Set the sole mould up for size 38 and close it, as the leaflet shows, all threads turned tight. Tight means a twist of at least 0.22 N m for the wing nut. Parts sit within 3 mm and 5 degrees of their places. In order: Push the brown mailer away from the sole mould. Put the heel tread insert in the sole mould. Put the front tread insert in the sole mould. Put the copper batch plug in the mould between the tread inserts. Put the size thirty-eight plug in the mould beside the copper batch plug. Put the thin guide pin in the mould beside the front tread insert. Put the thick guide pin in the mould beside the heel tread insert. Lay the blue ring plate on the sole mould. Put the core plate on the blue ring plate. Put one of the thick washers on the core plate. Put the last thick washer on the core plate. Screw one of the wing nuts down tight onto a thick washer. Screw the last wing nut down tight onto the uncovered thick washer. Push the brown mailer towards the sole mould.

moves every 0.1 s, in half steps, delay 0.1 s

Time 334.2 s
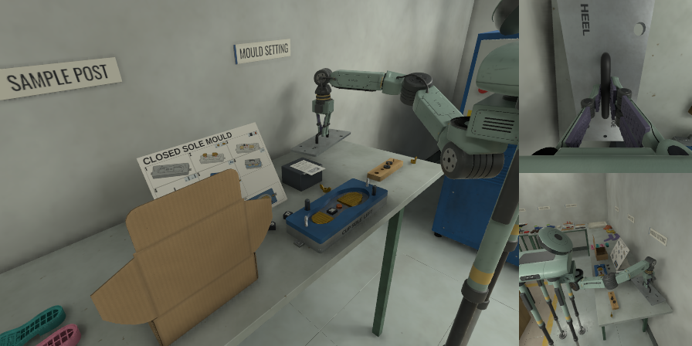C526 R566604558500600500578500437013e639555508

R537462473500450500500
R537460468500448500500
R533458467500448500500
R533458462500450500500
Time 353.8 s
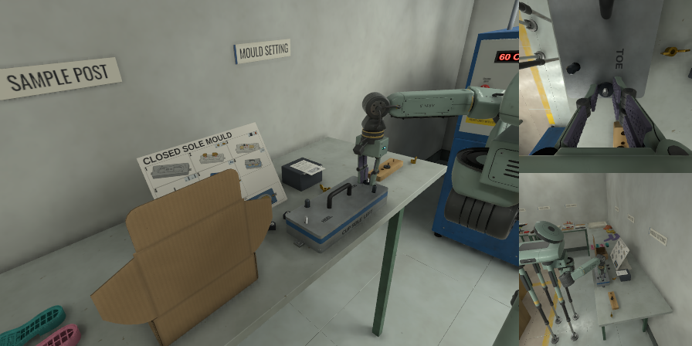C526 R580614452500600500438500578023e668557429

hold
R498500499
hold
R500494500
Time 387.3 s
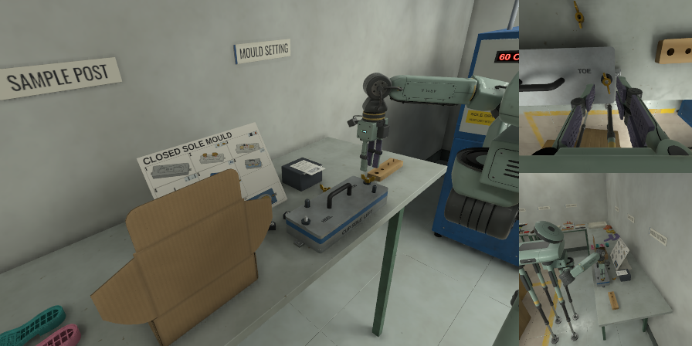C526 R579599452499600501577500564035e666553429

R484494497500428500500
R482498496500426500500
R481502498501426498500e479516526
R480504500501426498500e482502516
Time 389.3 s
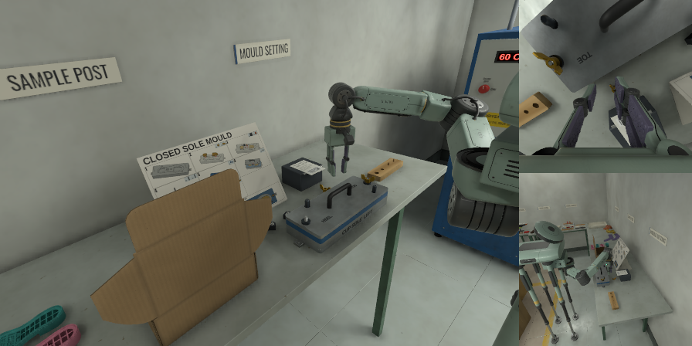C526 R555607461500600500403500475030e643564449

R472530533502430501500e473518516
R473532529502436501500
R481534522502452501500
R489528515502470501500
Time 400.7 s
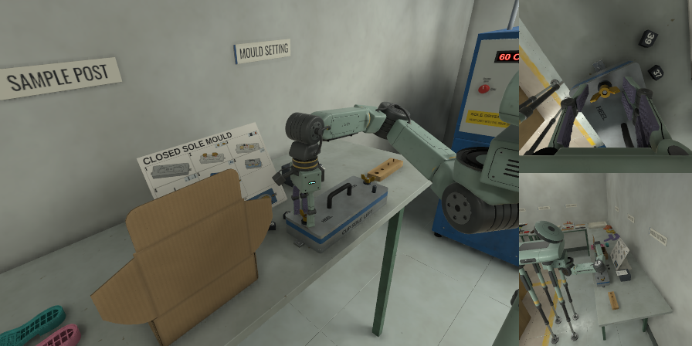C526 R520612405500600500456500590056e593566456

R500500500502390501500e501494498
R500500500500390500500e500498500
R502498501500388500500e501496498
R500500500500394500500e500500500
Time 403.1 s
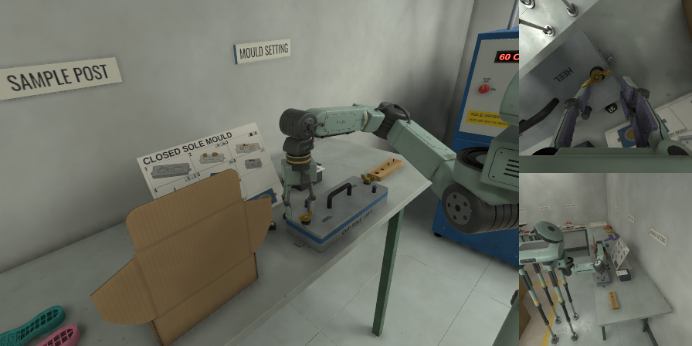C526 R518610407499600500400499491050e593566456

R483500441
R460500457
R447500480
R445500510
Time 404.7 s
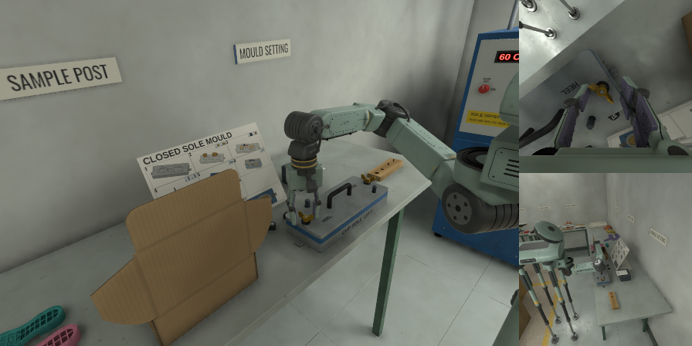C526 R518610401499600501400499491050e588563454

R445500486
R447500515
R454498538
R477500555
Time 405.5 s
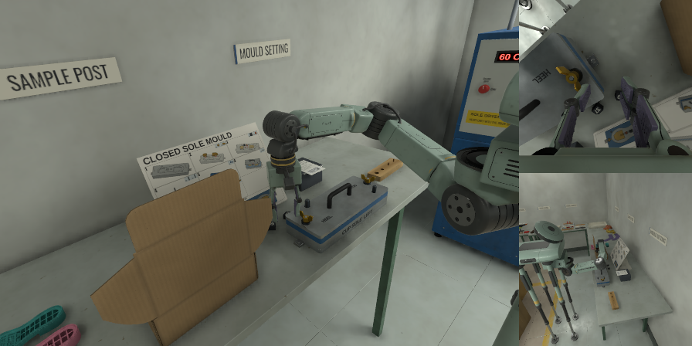C526 R509610411500600500400500491050e588565455

R554500483
R541500459
R521500444
R495500438
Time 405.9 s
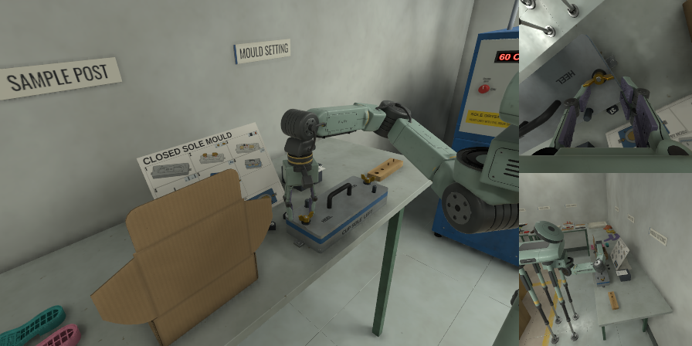C526 R518610406499600500400499491050e592564455

R481500451
R496504498
R521508540498502499464
R524508544499512502500
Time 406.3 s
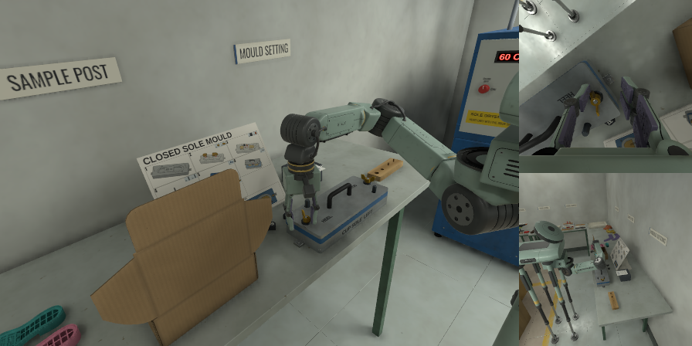C526 R518611401500600501400500491050e591564455

R511504518500522500500
R501500503500526500500
R500500500500532500500
R500500500500554500500
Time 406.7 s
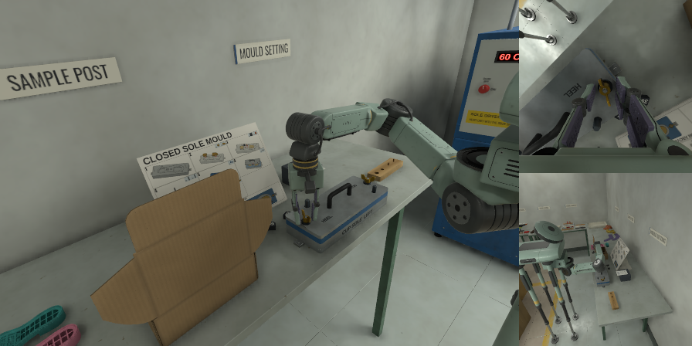C526 R520612405499600500400499504029e594564455

R500500500500580500500
R497500501500596500500
R497498501499598502500e504488495
R497498501499598502500
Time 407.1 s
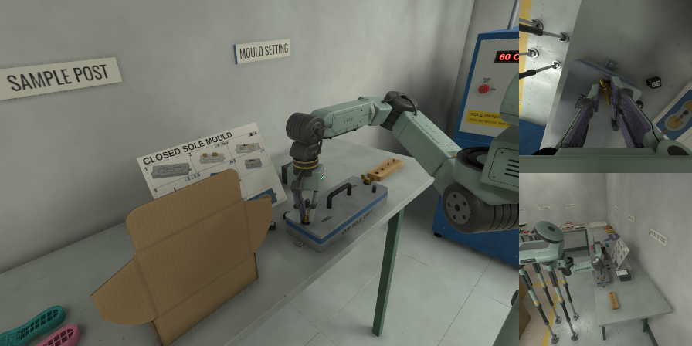C526 R520612405500600500419500559016e596557454

R497498501499598502500e501498498
R497498501502598501500e498500499
R497498503502596501500e494512504
R497498503500598500500e497504501
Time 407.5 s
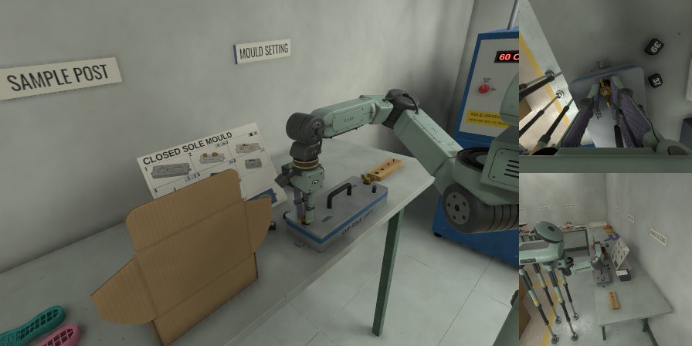C526 R520612405500600500475500597016e596558454

R497498503499592502500
R497498501502560501500
R498500499502524501500
hold
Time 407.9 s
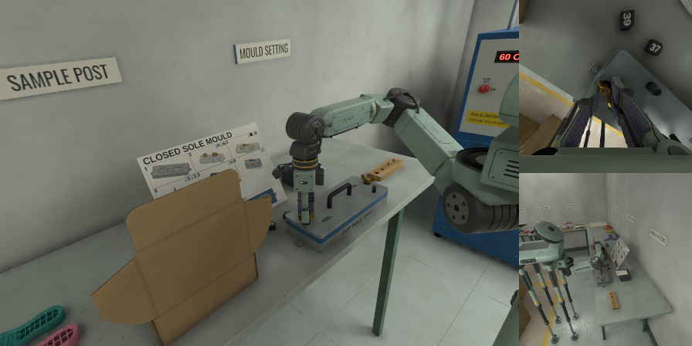C526 R520612405500600500525501597018e597556453

R500500500500502500495
R500500500502500501516
hold
R499498497
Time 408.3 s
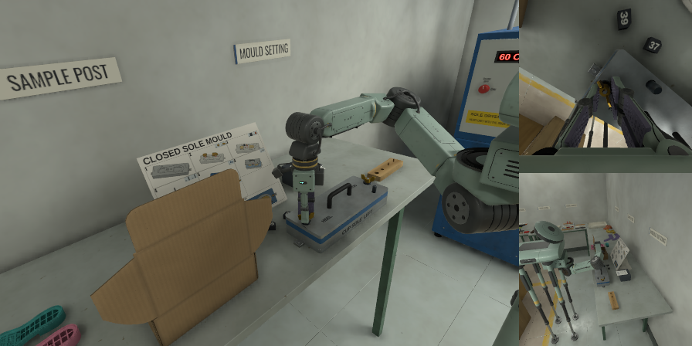C526 R520612405500600499527501596019e597556453

R501498498500502500500
R500500500
hold
hold
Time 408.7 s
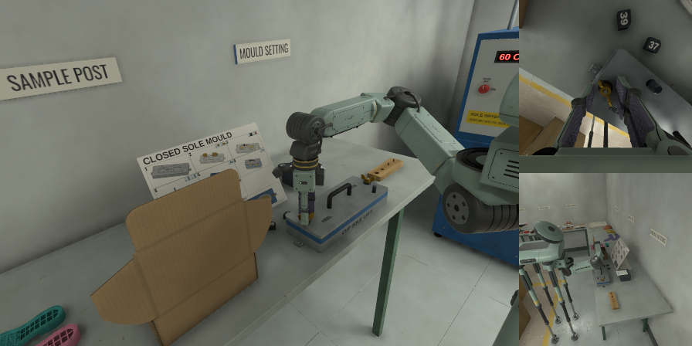C526 R520611405499600500527500596035e597555453

hold
R500498500
R500490500
R500480500
R500470500
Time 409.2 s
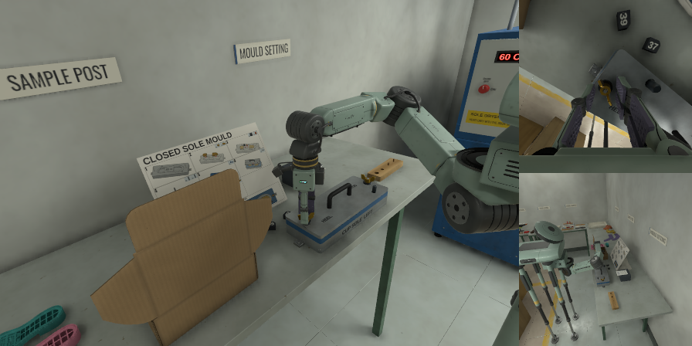C526 R520609405499600500527500596035e597554452

R497460501
R485450504501492498500
R464446506501482498525
R435458512500468500500
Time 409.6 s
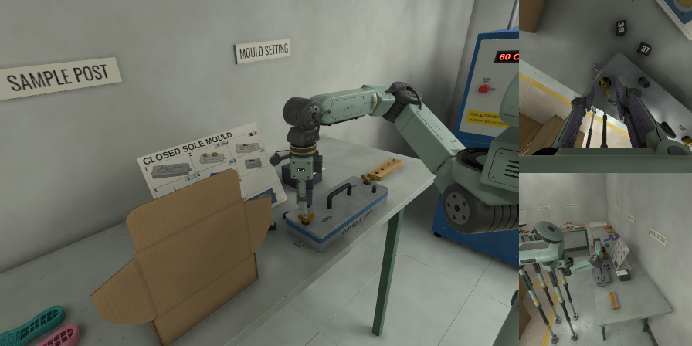C526 R518601406500600500524500597035e596552451

R407476515500456500500
R388492508500446500500
R380498493502442501500
R382498470502438501500
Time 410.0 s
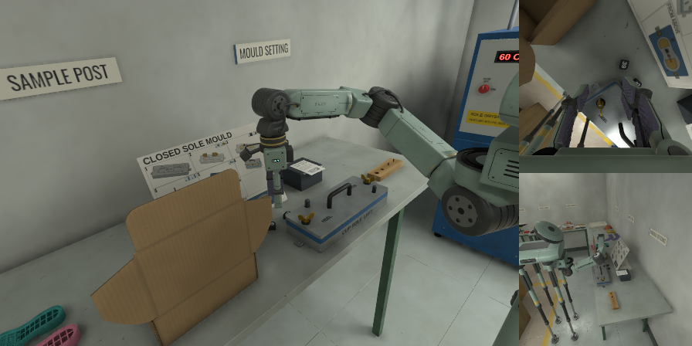C526 R498596407500600499491501600059e580553448

R389500449501438503500
R396502430501436503500
R405504419501438503500
R424506417501444503500
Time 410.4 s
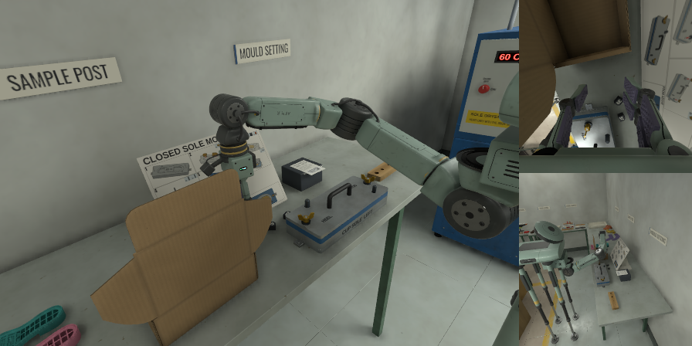C526 R476596396500600500448501586060e557556436

R442512420501450503500
R462520443501466503500
R478524466501480503500
R491518487502492501500
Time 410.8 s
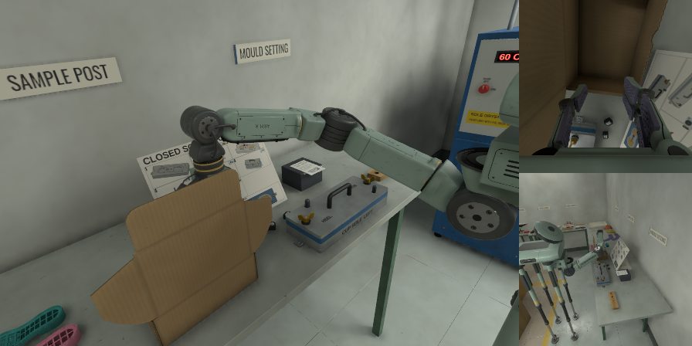C526 R465599382500600500425500566060e543559424

R497506497500496500500
hold
R500500500
R500502500
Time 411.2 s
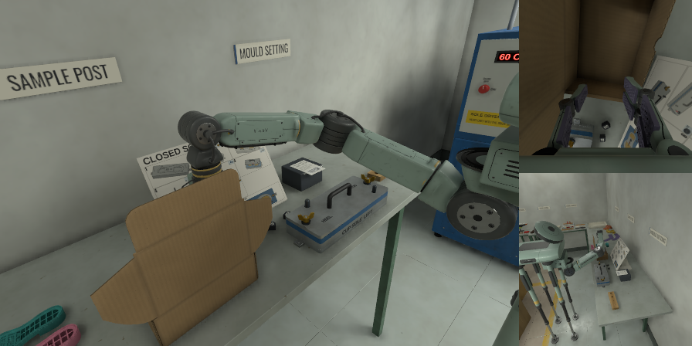C526 R464600381500600500423500564060e541560423

R500516500
R500534500
R500556500
R502566501
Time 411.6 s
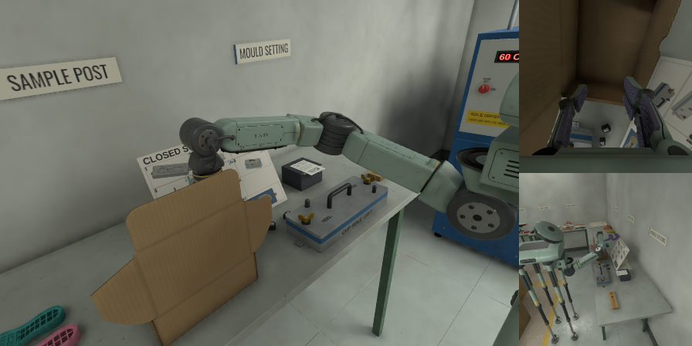C526 R464606381500600500423500564060e541563425

R508566506
R516552514
R525528522
R535510529
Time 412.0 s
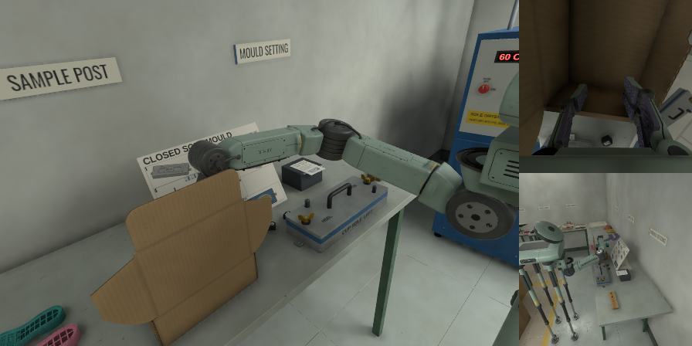C526 R466617383500600500423500564060e543567428

R540500534e537508539
R540500534
R538500533
R540500534
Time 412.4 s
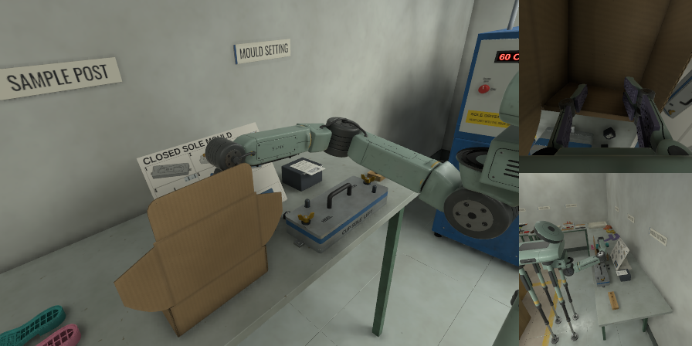C526 R474618389499600500423499564060e550569436

R540500532
R540500532
R538500533
R538500533
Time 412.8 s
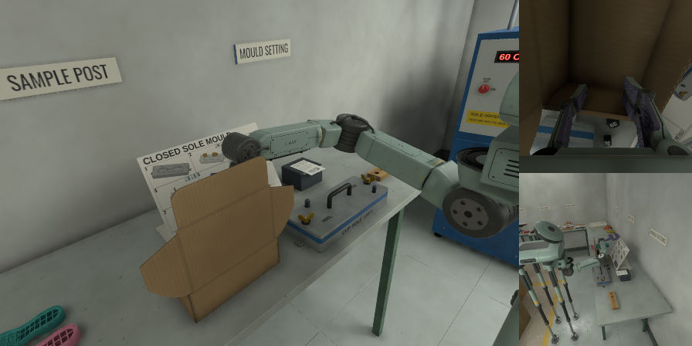C526 R483618396499600500423499564060e558569442

R535500529
R529500524
R516500514
hold
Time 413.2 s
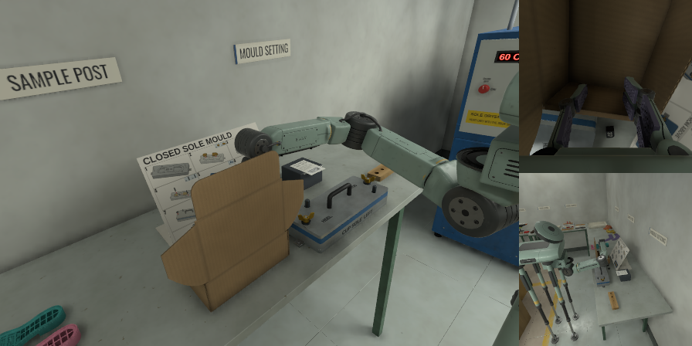C526 R489618402499600500423499564060e566569447

hold
hold
R491498491
R483492485
R484470486
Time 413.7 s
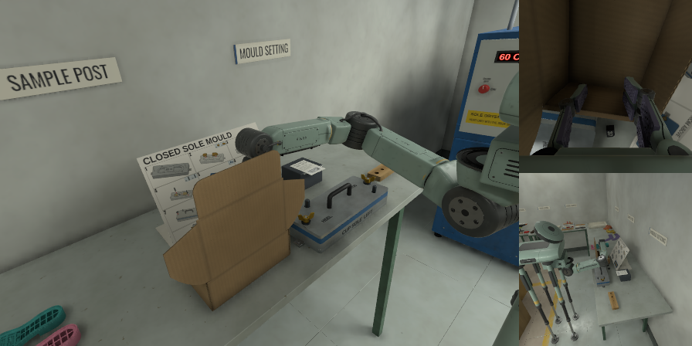C526 R488617401500600500423500564060e565568446

R492448494
R498430499
R503424503
R515426516
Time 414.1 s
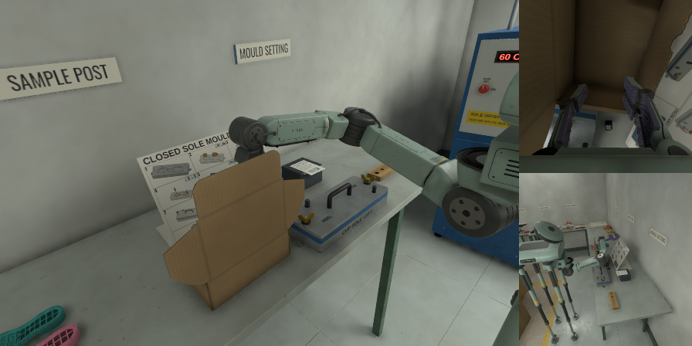C526 R487608400500600500423500564060e564564444

R527428532
R539432549
R545436556
R547442557
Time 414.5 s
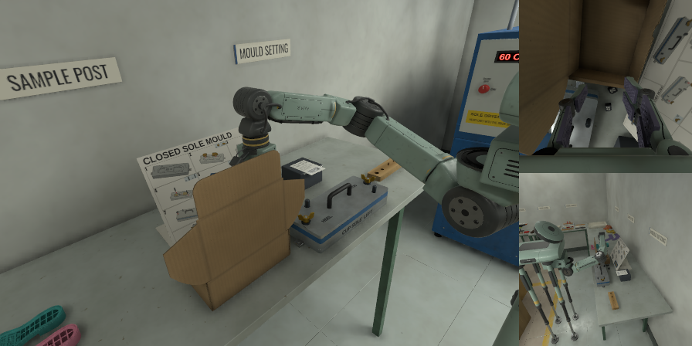C526 R493591407499600500423499564060e572556446

R541448550
R529462538
R520476524
R510488511
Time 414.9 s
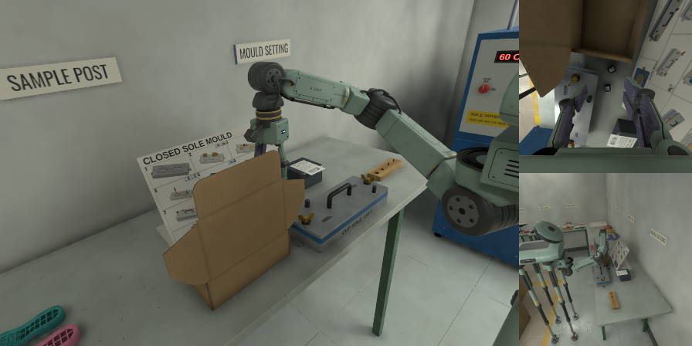C526 R500581417499600500423500564060e579553448

hold
hold
hold
hold
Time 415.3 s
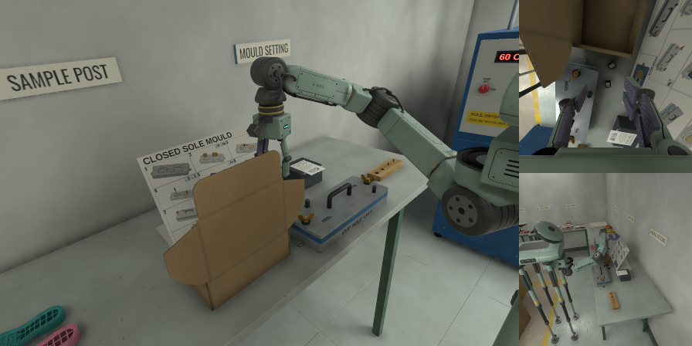C526 R501580418500600500423500564060e580553448

hold
hold
hold
hold
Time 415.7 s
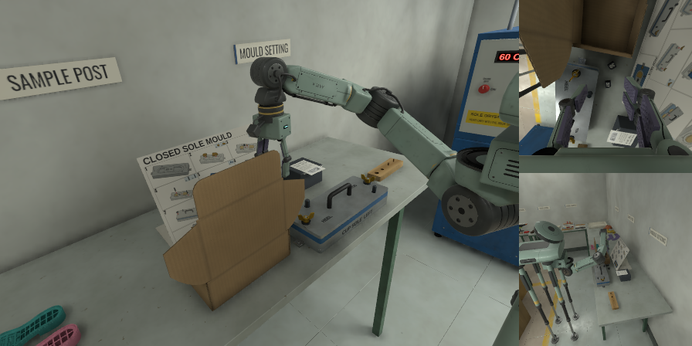C526 R501580418500600500423500564060e580553448

hold
hold
hold
hold
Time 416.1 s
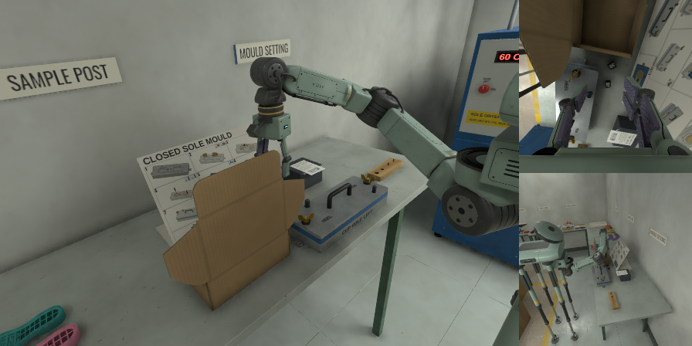C526 R501580418500600500423500564060e580553447

done
